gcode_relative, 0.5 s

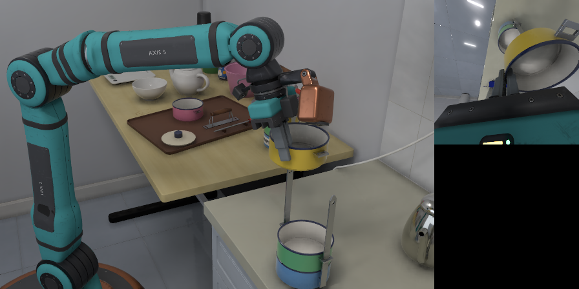R 579 -367 307, 23 -23 -95, 71 71 1, 5. Base. Camera 286 -1158 753, 17 87 -45, 98 -20 -1

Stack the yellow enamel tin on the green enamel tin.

G91 G1 X5.8 Y-25.6 Z-7.2 A0.0 B0.0 C0.0 S0.0
